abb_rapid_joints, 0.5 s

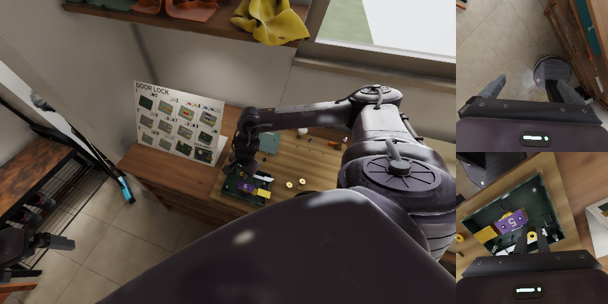R joints 62 62 -87 115 -74 -21 -148, 363 -249 65, 0 0 -100, 95 30 0, 19. L joints -10 120 10 136 -67 19 146, 332 310 264, 0 0 -100, 0 -100 0, 110. Torso joints 798. Base. Head -30 56. Camera 116 -37 697, 49 -28 -83, -50 -86 0
T_ROB_R: MoveAbsJ [61.5,62.1,-87.3,114.7,-74.2,-21.2,-148.4], vmax, fine, tool0;
T_ROB_R: g_MoveTo 18.6;
T_ROB_L: MoveAbsJ [-10.4,119.7,10.3,136.5,-66.9,18.6,145.8], vmax, fine, tool0;
T_ROB_L: g_MoveTo 110.0;
Set_torso [797.7];
Set_base [0.0,0.0,0.0];
Set_head [-30.2,55.5];

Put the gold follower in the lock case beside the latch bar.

T_ROB_R: MoveAbsJ [60.4,61.5,-87.9,113.2,-72.5,-22.0,-149.5], vmax, fine, tool0;
T_ROB_R: g_MoveTo 9.4;
Set_base [-0.1,0.0,0.0];
Set_head [-30.1,55.5];
